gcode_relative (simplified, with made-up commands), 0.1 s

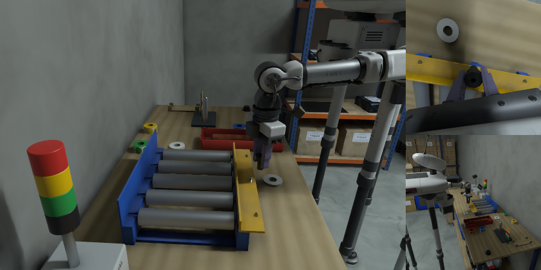R 580 361 122, 0 -1 -100, -31 95 -1, 29. Base. Camera 773 1018 500, -5 -91 -42, -100 5 1

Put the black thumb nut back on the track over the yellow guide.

G91 G1 X3.0 Y0.7 Z0.1 A0.0 B0.0 C3.7 S0.0
